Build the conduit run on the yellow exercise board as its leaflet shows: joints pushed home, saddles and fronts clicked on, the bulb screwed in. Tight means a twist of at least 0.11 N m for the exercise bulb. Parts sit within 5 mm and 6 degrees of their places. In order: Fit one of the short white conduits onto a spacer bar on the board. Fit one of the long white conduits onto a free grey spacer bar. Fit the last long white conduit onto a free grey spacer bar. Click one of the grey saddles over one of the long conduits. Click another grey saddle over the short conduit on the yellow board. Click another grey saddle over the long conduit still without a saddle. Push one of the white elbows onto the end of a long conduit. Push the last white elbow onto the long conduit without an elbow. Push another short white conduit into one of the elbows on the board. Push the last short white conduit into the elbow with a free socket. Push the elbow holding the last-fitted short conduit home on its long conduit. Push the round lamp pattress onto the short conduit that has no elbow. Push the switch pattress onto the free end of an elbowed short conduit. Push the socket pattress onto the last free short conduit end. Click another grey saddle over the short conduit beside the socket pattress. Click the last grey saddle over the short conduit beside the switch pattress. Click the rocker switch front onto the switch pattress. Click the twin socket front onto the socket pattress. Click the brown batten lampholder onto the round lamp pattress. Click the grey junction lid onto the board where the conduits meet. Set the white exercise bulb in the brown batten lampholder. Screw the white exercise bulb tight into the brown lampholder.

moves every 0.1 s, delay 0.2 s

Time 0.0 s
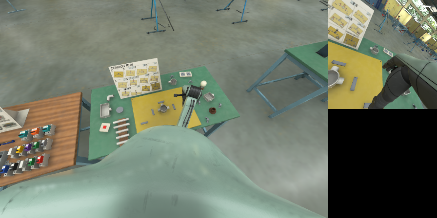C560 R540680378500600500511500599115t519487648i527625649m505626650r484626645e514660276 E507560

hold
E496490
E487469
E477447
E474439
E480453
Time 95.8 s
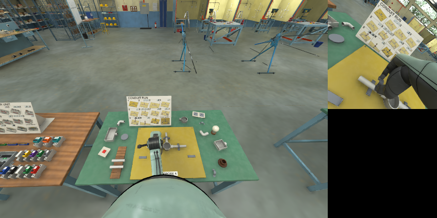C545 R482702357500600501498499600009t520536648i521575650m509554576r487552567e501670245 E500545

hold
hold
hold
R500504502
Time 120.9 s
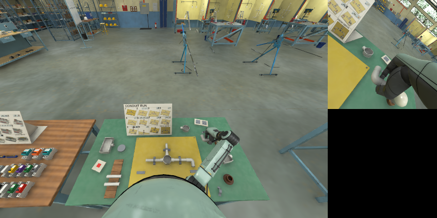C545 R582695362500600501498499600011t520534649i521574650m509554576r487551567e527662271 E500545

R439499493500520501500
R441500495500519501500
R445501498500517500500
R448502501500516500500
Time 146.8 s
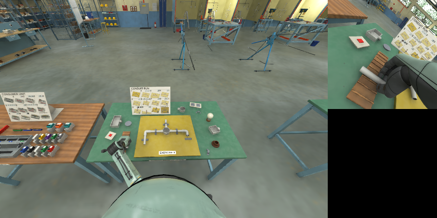C545 R420719357500600501497499600016t520539648i531575650m508574650r487548576e483666263 E500545

Rt501510498i499495499r500501497
hold
Rt501510497m500493497r500501497
hold
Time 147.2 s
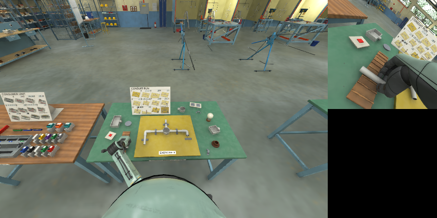C545 R420719357500600501497499600015t520539648i531574650m508574650r487549572e483666263 E500545

Rr500501498
R500500500
R500497500r500502498
R500490500
R502482500500501500500
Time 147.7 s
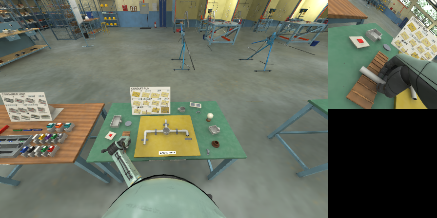C545 R420719357500600500497500600015t520540648i530574650m508573650r487550569e483666263 E500545

R510474500500506500500
R522472500500512500500
R540480501500517500500
R555492502500519499500
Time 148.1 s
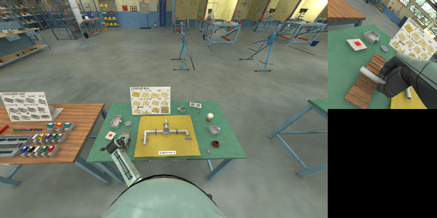C545 R423710357500600501504499600015t520539648i530574650m508573650r487552567e484666263 E500545

R562499502500520499500
R563500502500520500500
R563500501499519500500
R563500501499519499500
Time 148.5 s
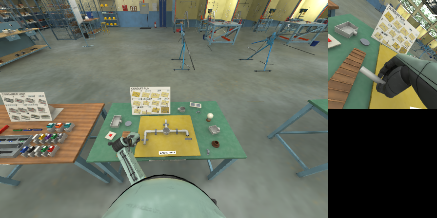C545 R447707358500600501532499595015t520539648i530574650m508573650r487552567e491668258 E500545

R563500501500520498500
R562501501500520498500
R562501502500519499500
R563500502500519499500
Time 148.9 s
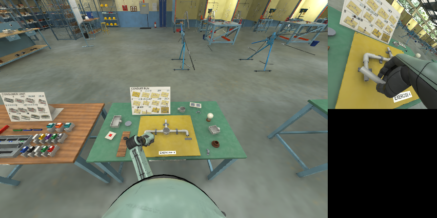C545 R474707359499600500558500582015t520539648i530574650m508573650r487552567e496669255 E500545

R563500501500519498500t499510498
R563500501500520498500
R563500501500520499500
R563500502500519499500
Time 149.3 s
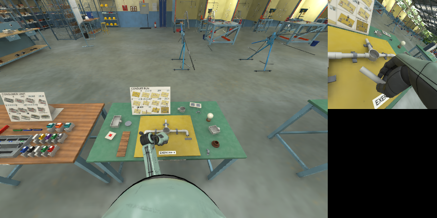C545 R501707360500600500578500562015t520539649i530574650m508573650r487552567e499669256 E500545

R563500502500519498500
R563500502500520498500
R562502501500520499500
R560505501500520499500
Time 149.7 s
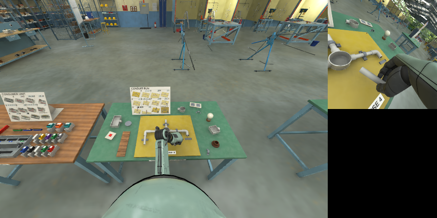C545 R529707360500600500593500537015t519539649i530574650m508573650r487552567e502668262 E500545

R549513501500519498500
R536521501500517498500
R519520503500510499500
R505515505
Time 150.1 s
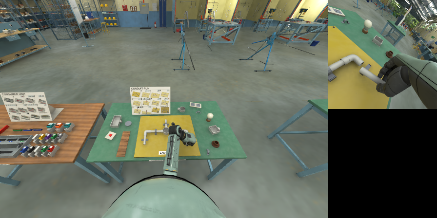C545 R552711361500600500600500509015t519539649i530574650m508573650r487552567e506666272 E500545

R500509503
hold
hold
hold
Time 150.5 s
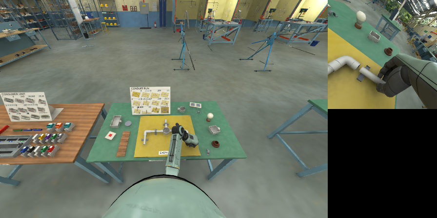C545 R555717362500600499600500503015t519539649i530574650m508573650r487552567e507665273 E500545

R501500502
R501501504498500499500t501511496m499494498
R502502505497500499500
R501502505
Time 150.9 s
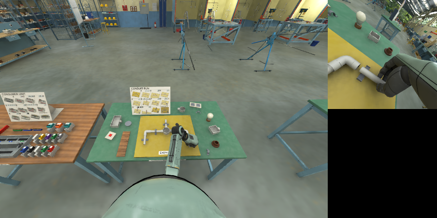C545 R555717363501600499600499503015t519539649i530574650m508573650r487552567e507665275 E500545

R501501506499500500500
R500500506
R500500505
R500500505
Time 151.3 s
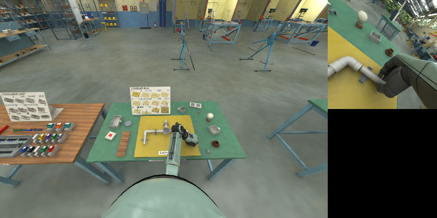C545 R556717365501600497600499503015t519540648i530574650m508573650r487552567e508664278 E500545

R500500505
hold
hold
hold
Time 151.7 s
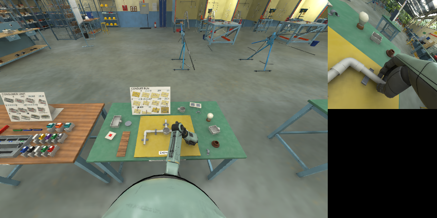C545 R556717367501600496600499503015t519540648i530574650m508573650r487552567e508663280 E500545

hold
hold
R500500503
R500500505
R500501506
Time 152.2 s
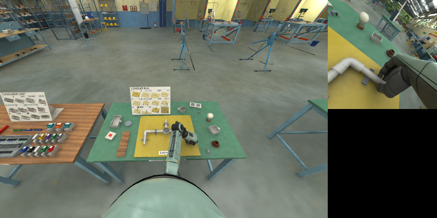C545 R556717368501600497600499503015t519540648i530574650m508573650r487552567e508663280 E500545

R501501506
R501500506
R501500505
R500501503
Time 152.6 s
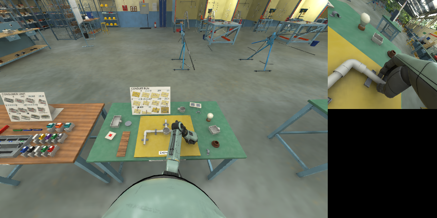C545 R556717370501600496600499503015t519540648i530574650m508573650r487552567e509662283 E500545

hold
hold
R500500500t501507498i500497499m500495498
Rt500502500i500499500m500498500
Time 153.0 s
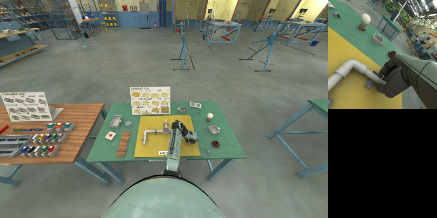C545 R556717371501600497600499503015t519540648i530574650m508573650r487552567e509661283 E500545

R500499500t500499500i500501500m500501500
hold
R500499501i500501500m500501500
R500497501t500499500i500501500m500501500
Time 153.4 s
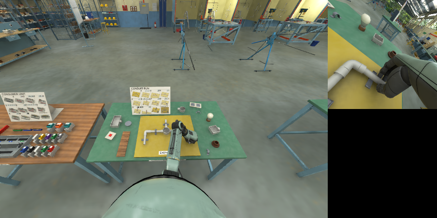C545 R556717371501600497600499503018t519538648i531575650m508575650r487552567e509661283 E500545

R500491500t500497500i500503500m500503500
R500486500t500496500i500504500m500504500
R500485499m500504500r500498505
R500487500t501497500r500497507
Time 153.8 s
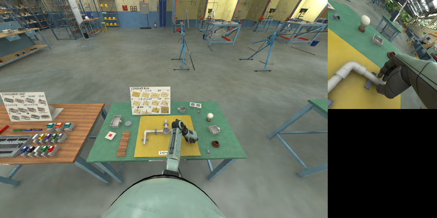C545 R556714371501600497600499503023t519536648i531578650m508577650r487552567e509661283 E500545

R500493500r500497508
R500497500r500499507
Rr500500505
hold
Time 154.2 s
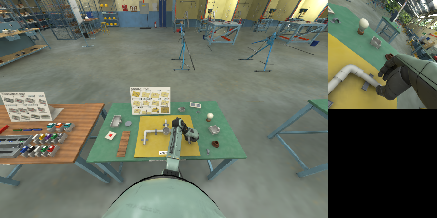C545 R556710371501600497600499503027t519533648i531579650m508580650r487548576e509661283 E500545

Rm500500499r500500502
Rt500495502i500507502m500496497r500500501
Rt500481503i497522503m499482483
Rt500466501i495533501m499473461
Rt500462498i491535497m500480454
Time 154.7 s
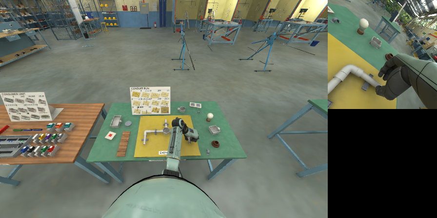C545 R556710371501600496600499503031t519530649i531583651m508577648r487548580e509661284 E500545

Rt500471496i493525495m501492460
Rt500485497i494513496m501500479
Rm501499490
Rm500500496
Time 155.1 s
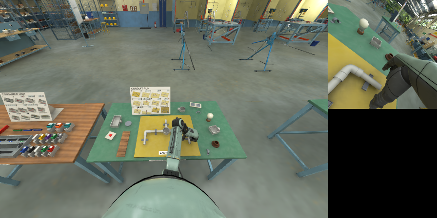C545 R556710371501600496600499503079t519490648i522623649m507553596r487548580e509661284 E500545

hold
R500498501500499500500t500502501i500491502
R500490504t500506501i500487502
R500483511501498501500t500509501i500486501
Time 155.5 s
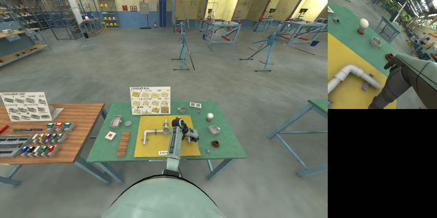C545 R556710371501600496600499503083t519487647i520625648m508553589r487548580e509661284 E500545

R500483527501496501500t500511501i500488500
R501489540502495500500t500509501i500490500
R501501545502495500500t500506499i500490500
R500512539502496500500t500505498i500489500
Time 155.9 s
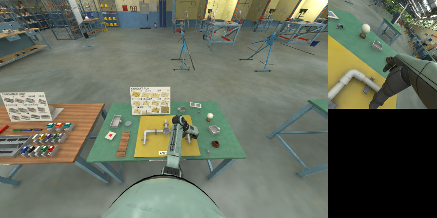C545 R556704380501600498600499508063t519498650i520607650m508553589r487548580e510657292 E500545

R500517522502497500500t500507499i500489500
R500516506t500509500i500489500
R500509499t500510500i500490500
Rt500511500i500495500
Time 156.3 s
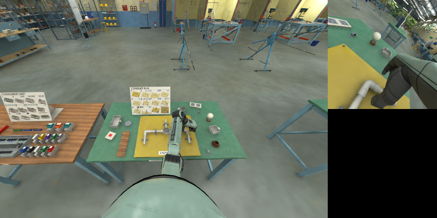C545 R556709393501600499599499513049t520506648i520594650m508553589r487548580e511652299 E500545

Rt500512500i500496500
Rt500511500
Rt500499500i500499500
Rt500502499i500494499m500500499r500500499
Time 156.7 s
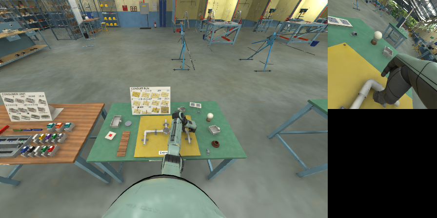C545 R556710393501600500599499513032t519519649i520587650m508553589r487548580e511652299 E500545

Rt500501500i499499500m500500501r500500501
Rt500505500m500500501r500500501
Rt500504500r500500501
R500502500t500501500i500499500
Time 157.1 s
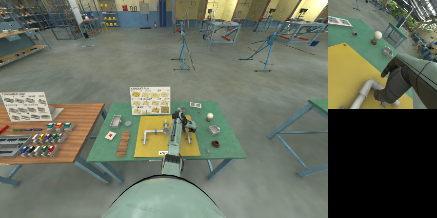C545 R556710393501600500599499513027t520522648i520584650m508552589r487548580e511652300 E500545

R499510499500500501500t500504499i501494499m500500499r500500498
R499516499t500501500i500499500m500500501r500500499
R500517500i500499500m500500501
R500514500t500504500i500497500m500500499r500500499
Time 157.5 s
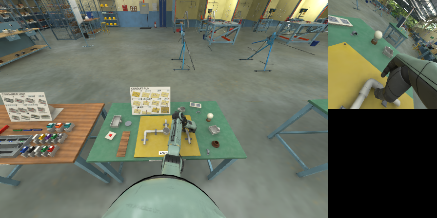C545 R556713393500600500599500513023t520526648i520583650m508552589r487548579e511652299 E500545

Rt500501500i500501500m500501500r500500501
hold
R500500500m500500501
hold
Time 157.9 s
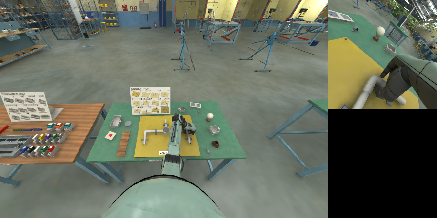C545 R556718393500600500599500513021t520528648i520583650m508553589r487548579e511652299 E500545

hold
Rt500501500i500499500
Rt500504500i500496500
hold
Ri500496500
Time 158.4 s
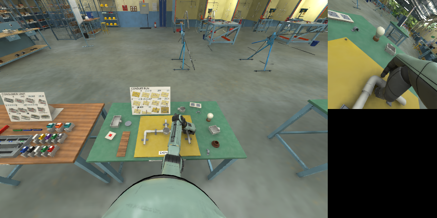C545 R556718393500600500599500513021t520528648i520583650m508552590r487548580e511652300 E500545

Rt500503500i500496500
Ri500496500
Rt499503500i500495500
Rt500503500i501495500
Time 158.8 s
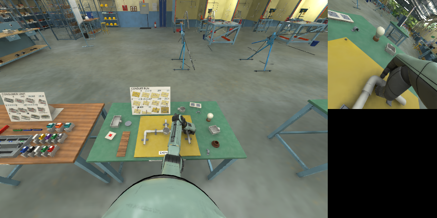C545 R556718393500600500599500513014t520532648i520579650m508552590r487548580e511652300 E500545

Rt500503500i501495500
Rt500501500i500497499
Rt501506499i501493498m500500497r500500497
Rt501511497i501489496m500499496r500500496
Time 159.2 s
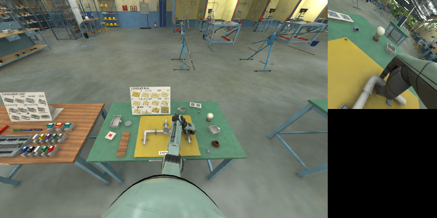C545 R556718393500600500599500513012t519533649i521575650m508552590r487548580e511652300 E500545

Rt501512497
Rt501513497i502488497m500500496r500500496
Rm500500496
Rm500500496r500500497
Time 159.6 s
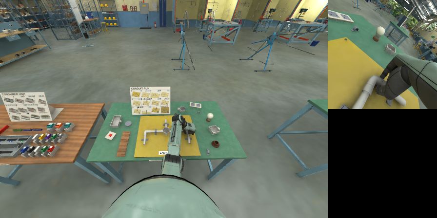C545 R556718393500600500599500513010t520534648i521574650m508552585r487548576e511652300 E500545

Rm500500496r500501497
hold
Rm500500496r500501497
R499500499500501500500
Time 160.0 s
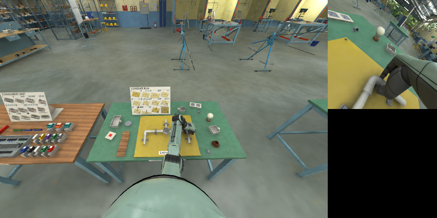C545 R556718393500600500599500513010t520534648i521574650m508552580r487549572e511652300 E500545

R499500498500503500500m500501497r500501497
R499500496500505500500
R499500496500506500500
R499500496500506500500m500501499r500501499
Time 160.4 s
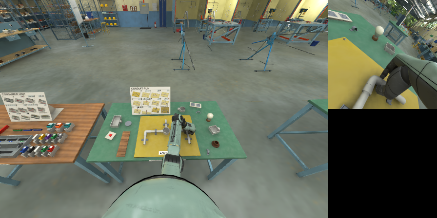C545 R555718392500600501600500509010t520534648i521574650m508553577r487550568e511652300 E500545

hold
hold
hold
Rt501506499i501495499
